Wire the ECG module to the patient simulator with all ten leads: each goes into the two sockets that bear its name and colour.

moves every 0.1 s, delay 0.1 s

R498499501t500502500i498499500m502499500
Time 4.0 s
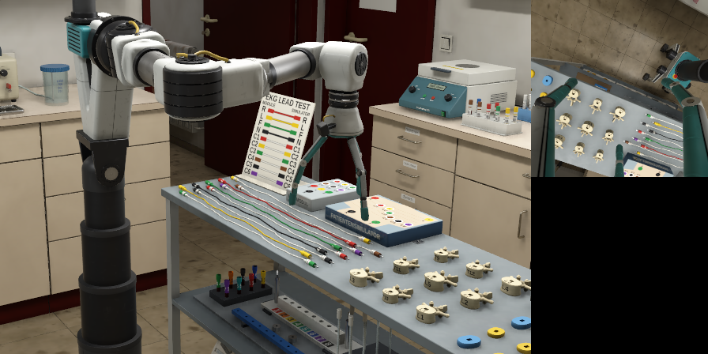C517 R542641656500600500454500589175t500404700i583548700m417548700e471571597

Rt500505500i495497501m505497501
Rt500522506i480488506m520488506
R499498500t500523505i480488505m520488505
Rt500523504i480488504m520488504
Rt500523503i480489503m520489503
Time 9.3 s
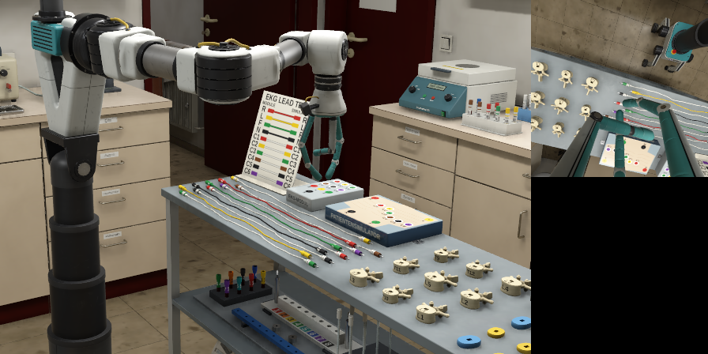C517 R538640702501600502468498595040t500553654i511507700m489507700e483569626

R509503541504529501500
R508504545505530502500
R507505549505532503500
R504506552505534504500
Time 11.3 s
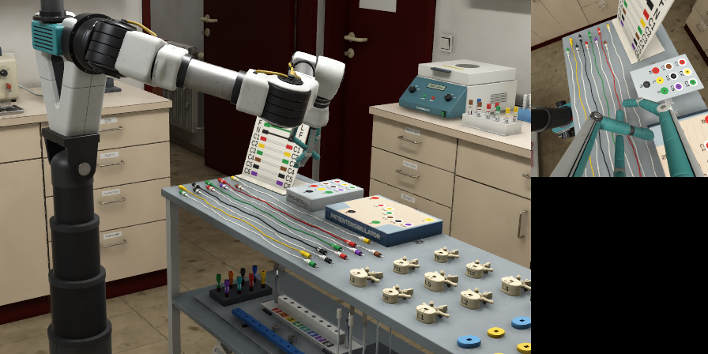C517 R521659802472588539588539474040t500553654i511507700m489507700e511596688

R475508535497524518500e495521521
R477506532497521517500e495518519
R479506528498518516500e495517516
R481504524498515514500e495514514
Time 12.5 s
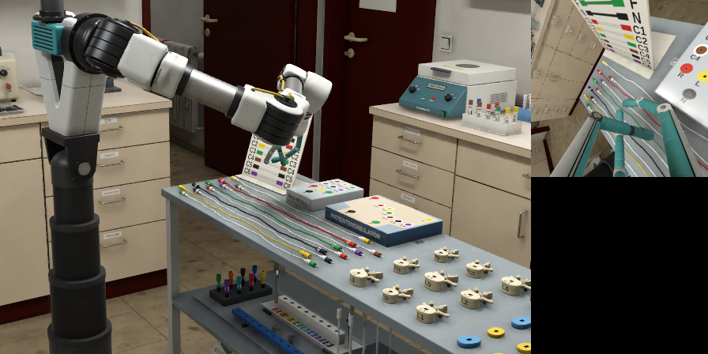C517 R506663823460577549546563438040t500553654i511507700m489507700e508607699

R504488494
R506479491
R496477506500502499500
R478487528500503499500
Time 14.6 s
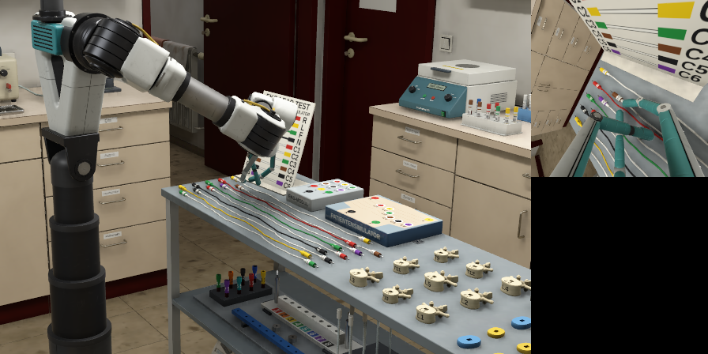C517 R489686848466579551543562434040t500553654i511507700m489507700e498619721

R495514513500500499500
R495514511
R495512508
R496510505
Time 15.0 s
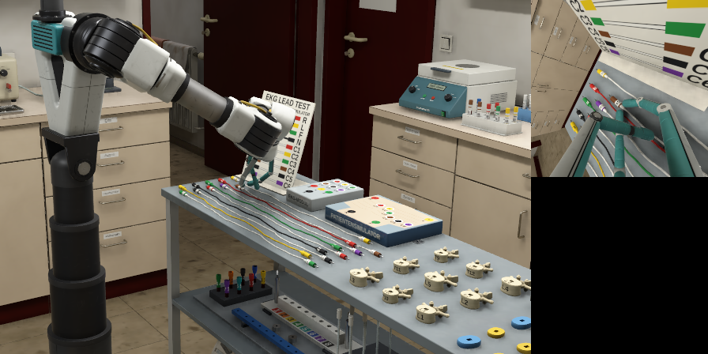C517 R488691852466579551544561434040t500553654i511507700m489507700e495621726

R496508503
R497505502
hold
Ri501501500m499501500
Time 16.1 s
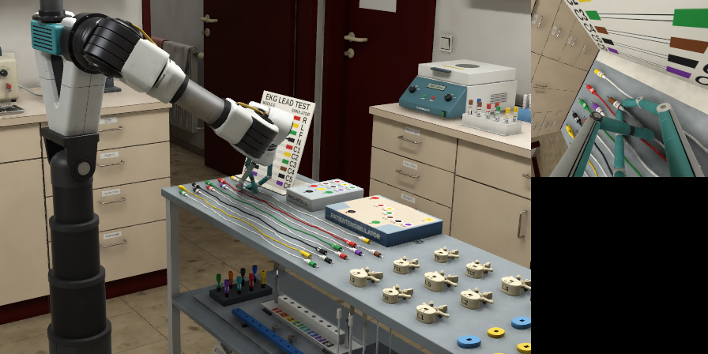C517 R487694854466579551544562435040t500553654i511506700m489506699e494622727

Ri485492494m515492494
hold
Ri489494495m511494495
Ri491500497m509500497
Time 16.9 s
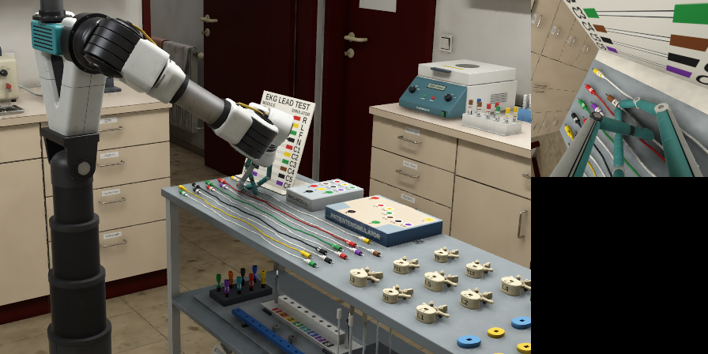C517 R487695854466579551544561434033t500553654i507502698m493502698e494622727

hold
R502486494498497498500
R506472488495494496500
R511454482493490493500e521467499
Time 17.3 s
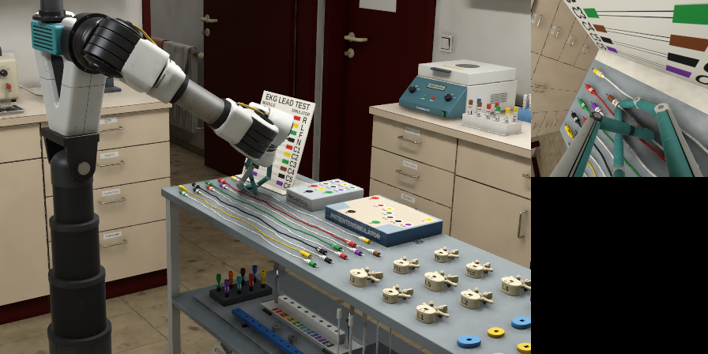C517 R487694853466579550545561434033t500553654i507503698m493502698e494622727

R514446479490486490500
R518446482489482485500
R519452489488478482500
R520460494488477480500
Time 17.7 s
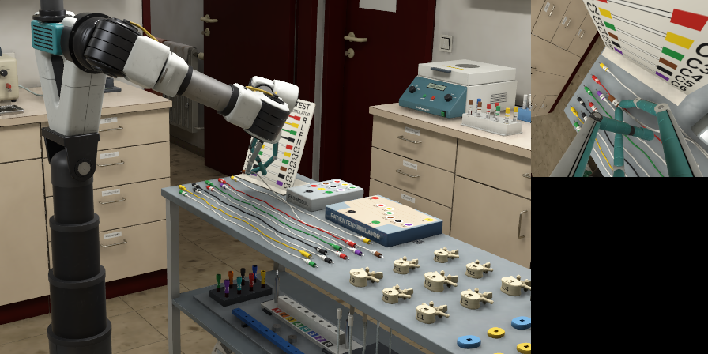C517 R494676845471589535564545438033t500553654i507503698m493502698e502605730

R520464497488476479500
R520466498489477478500
R519466498489477477500
R519468497490477477500
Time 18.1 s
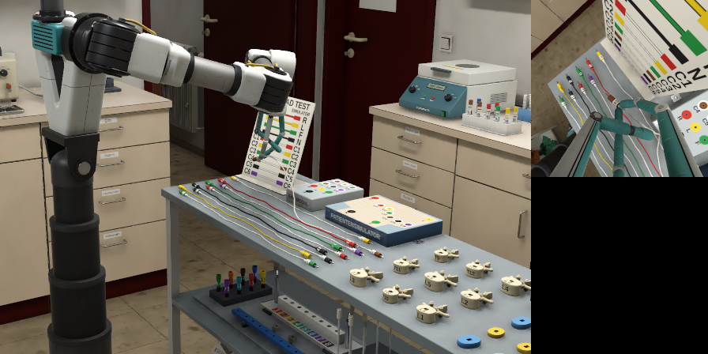C517 R503664842488598516588518456033t500553654i507503698m493502698e503592740

R520469497491477477500e499467518
R521473497492477477500
R523476497494477477500
R524481497496477476500
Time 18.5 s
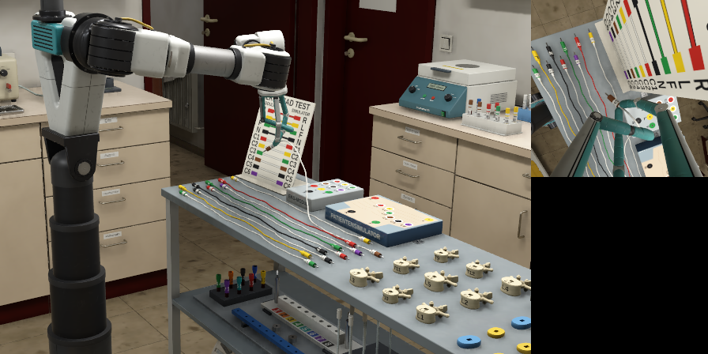C517 R512654841513599506598488483033t500553654i507503698m493502698e503582744

R527484496498477476500
R529489496501477476500
R532493496503477476500
R533497496505477476500
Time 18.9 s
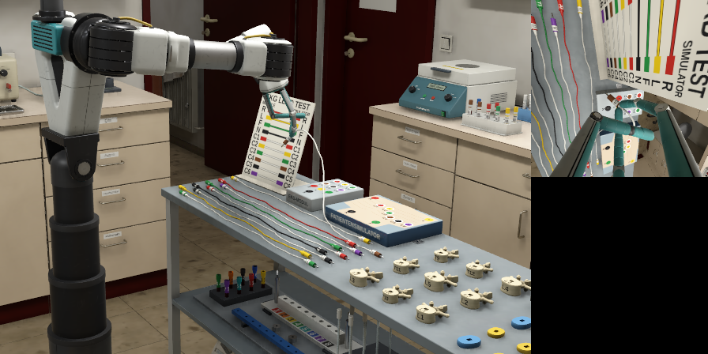C517 R524648840539591512591460510033t500553654i507503698m493502698e506579738

R534499497506476477500e514503464
R534501497507476477500e514505459
R534503497508477478500
R531512497507479479500
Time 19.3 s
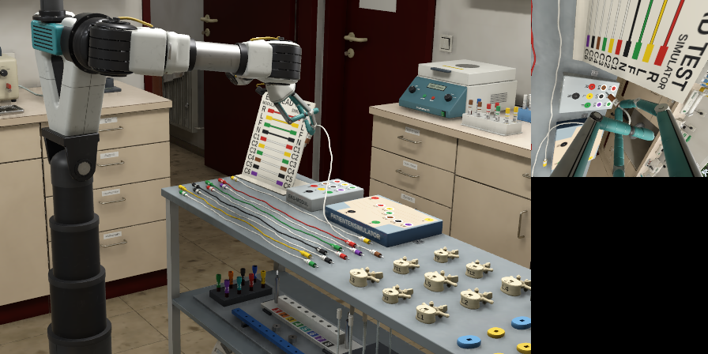C517 R538647840557576532570435530033t500553654i507503698m493502698e511581725

R527521497506482482500
R517531498504487488500
R507536499e497524490
R500539500e495521499
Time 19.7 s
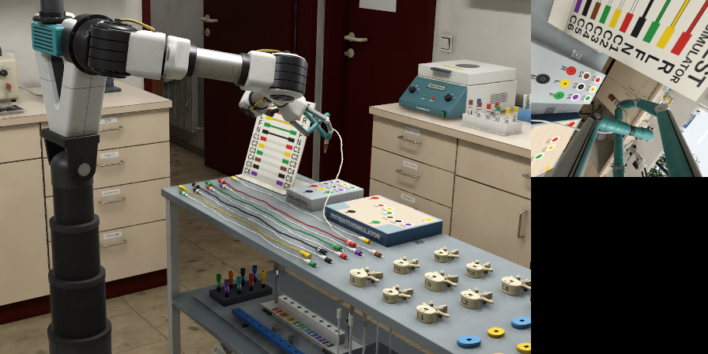C517 R548655840562562548549422538033t500553654i507503698m493502698e511589717

R498538501
R498535501
R499529500
R499518499
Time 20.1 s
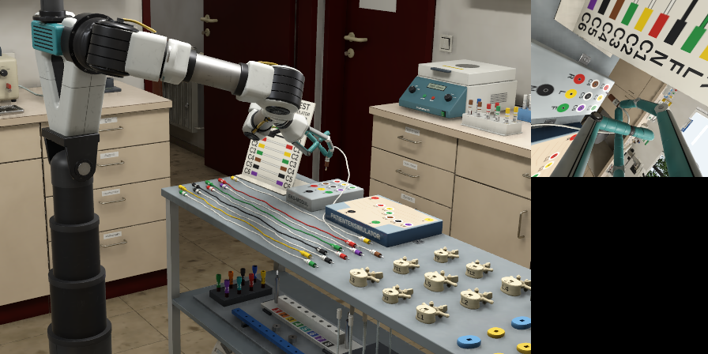C517 R548668840562561549548421538033t500553654i507503698m493502698e509596719

R499509499
R499502500
hold
hold
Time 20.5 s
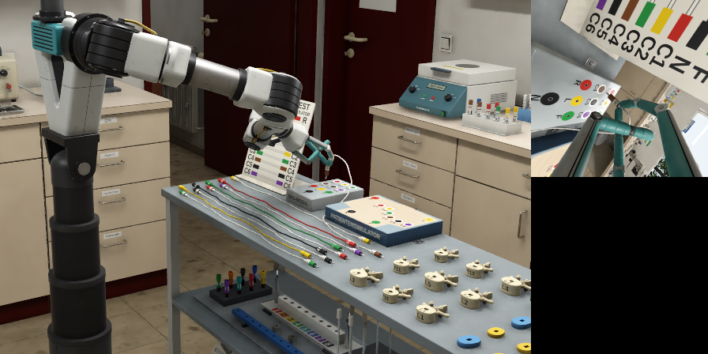C517 R548672840562561549548421538033t500553654i507503698m493502698e509598719

hold
R497501500499500497500
R495503500499500494500
R494505501498500492500
R494505501498500492500
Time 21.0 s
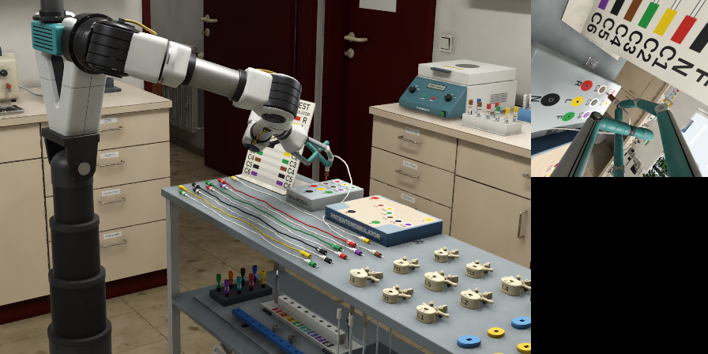C517 R548673840564559549545419538033t500553654i507503698m493502698e508600720

R496504500
R497504500e498502503
R498504500500500499500e499501502
R499504500
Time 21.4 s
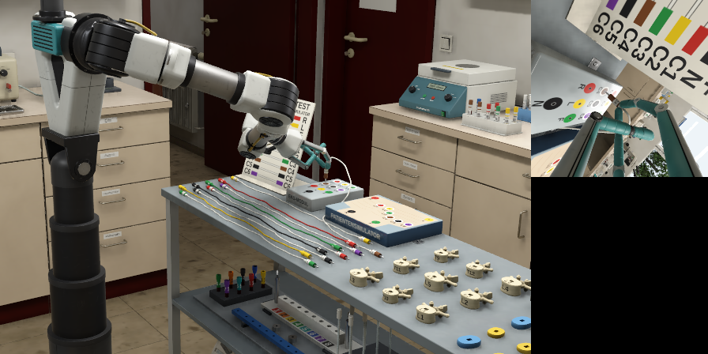C517 R547675840568556548541418540033t500553654i507503698m493502698e507601721

R499504500498500503500
R499502500496500506500
R499500501
hold
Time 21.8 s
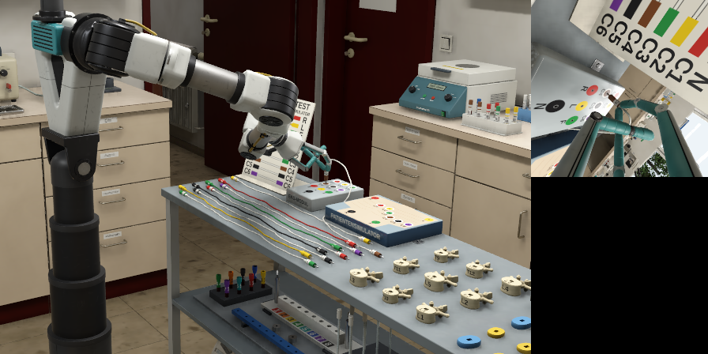C517 R547676840566559547543419541033t500553654i507504698m493503698e507601722

R499500500499500501500
R499500500
hold
R499501500
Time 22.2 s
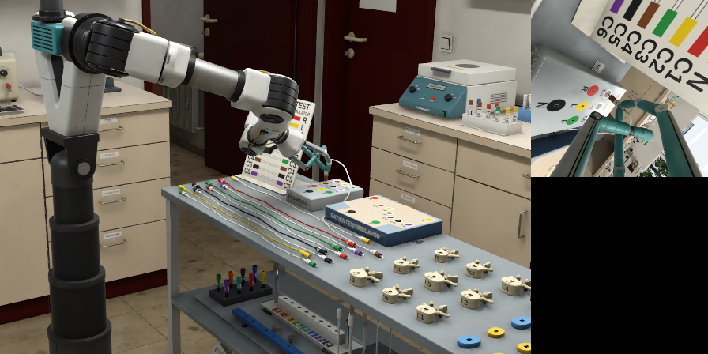C517 R547676840564561546545421543033t500553654i507504698m493503698e507600722

R498503499
R497507499
R497510498
R497512498
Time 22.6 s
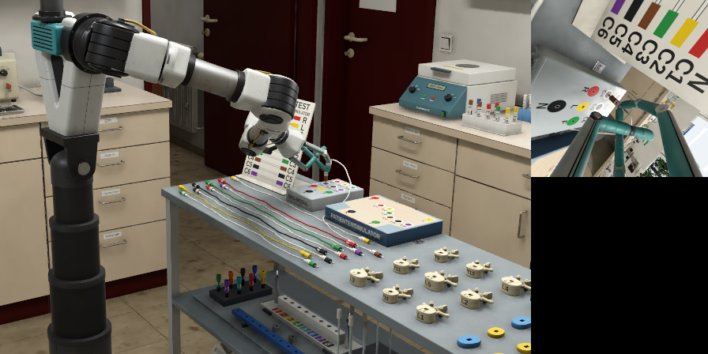C517 R547677840564561546545421542035t500553654i507506698m493505698e507601722

R497513498
R497515498
R497516498e498505501
R497516497i493491497m509490496
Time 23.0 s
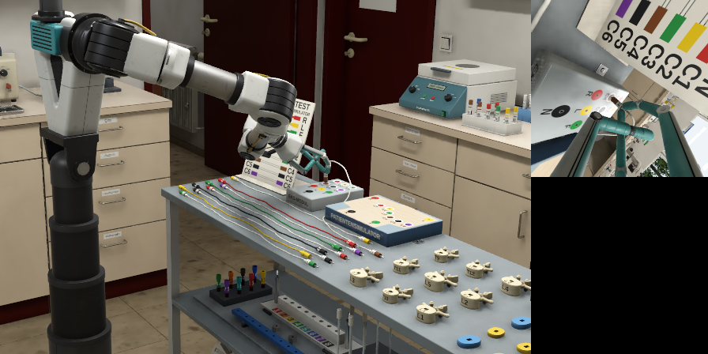C517 R546679840565561546544421542039t500553654i507510699m492509699e506602722

R497515497i494489497m509488496
Ri493490497m508491497
R498511498m508493498
R497509498
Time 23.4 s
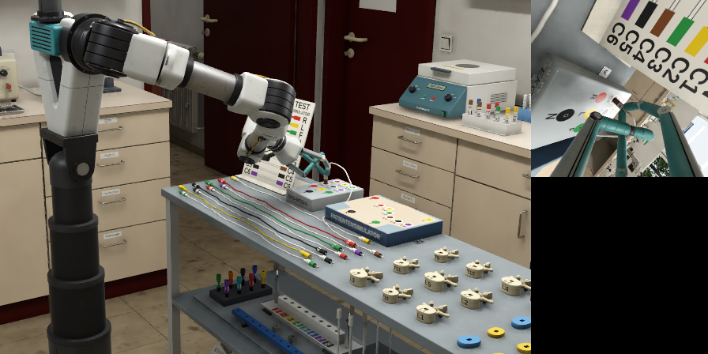C517 R546681839565560546544420542041t500553654i506512698m492511699e506603723

R499504500
R502498501
R504493503
R504490503
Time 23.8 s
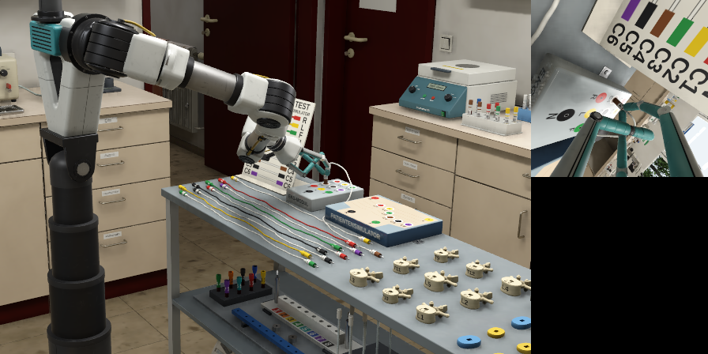C517 R546681839565560546544421542040t500553654i506511698m491511699e506602723

R502491502i493495497m508496498
Ri493500498m507499498
Ri494502499m505501499
Ri495503499m505500499
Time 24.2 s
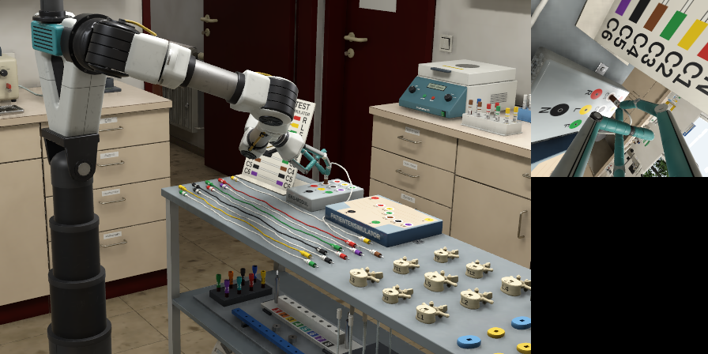C517 R547679840564562546545422543033t500553654i506504698m493504699e507601722

Rm504499499
Ri507504500m495503500
Ri507504499m493505499
Ri507503499m494506499
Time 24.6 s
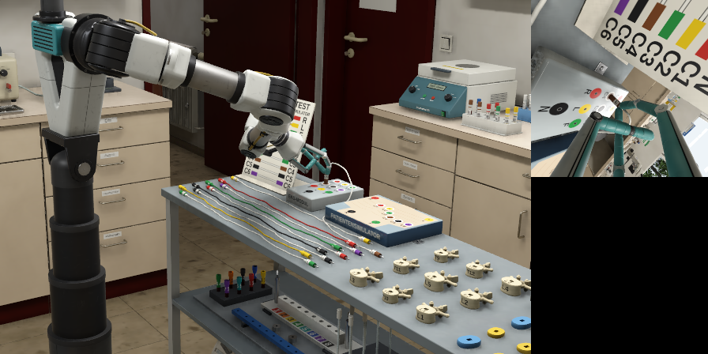C517 R547678840564561546545421543036t500553654i508506697m491504699e507601722

Ri504501500m497503500
Ri501500502m501500501
Ri499499502m502498501
Ri498499502m502498501
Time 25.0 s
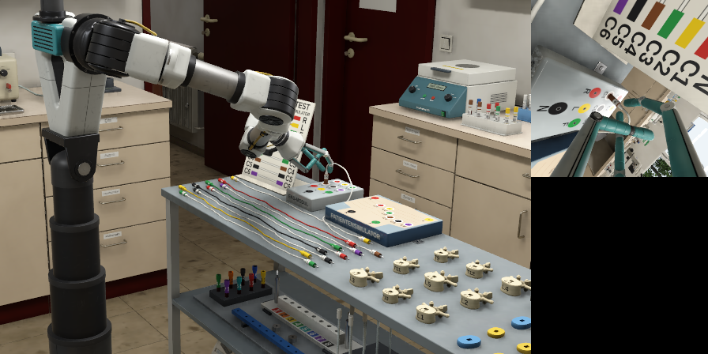C517 R547678840564561546545421543043t500553654i513508698m487508699e507601722

hold
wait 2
R496484498499499500500e505488496
R492468495498498501500e509478490
R489449488497496503500e515463481
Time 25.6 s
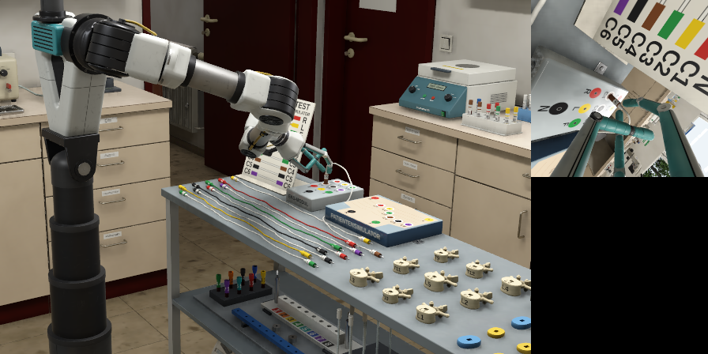C517 R547676840564562546544422543041t500553654i512507700m488506699e508597721

R489442480494493505500
R497451466487488508500
R505467454481483510500
R511483446477480512500e510446460
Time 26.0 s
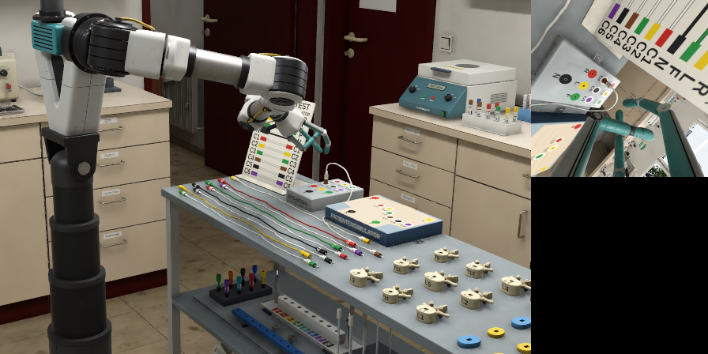C517 R544659831555570545544429555041t500553654i512507700m488506699e514581709

R513491444476479513500
R514494444475479513500
R514495445475479513500
R514496446475479512500
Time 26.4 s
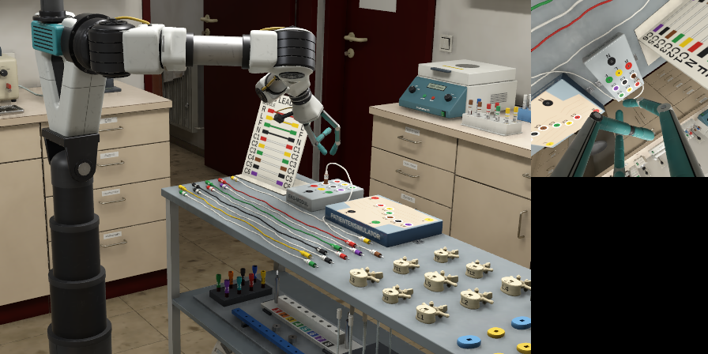C517 R548657810533588534535455582041t500553654i512507700m488506699e515565698

R514497446475478512500
R513498446475478512500e499485505
R513499446474478512500e499489512
R512503445473478509500e499493514
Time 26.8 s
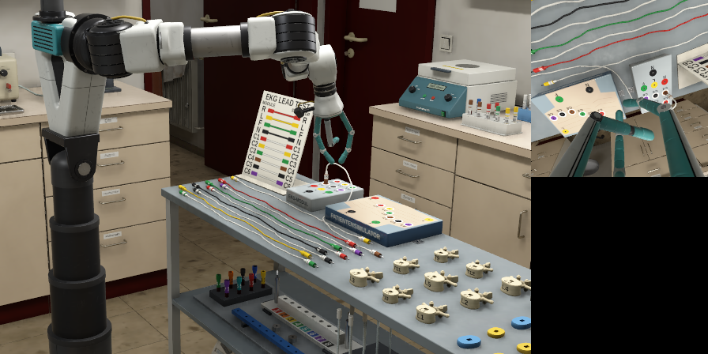C517 R552657792516598515518482597041t500553654i512507700m488506699e515560697

R511508445473478506500e500499516
R511514444473478502500e500503513
R511519444473479498500e500505511
R510522444473478495500e501511506
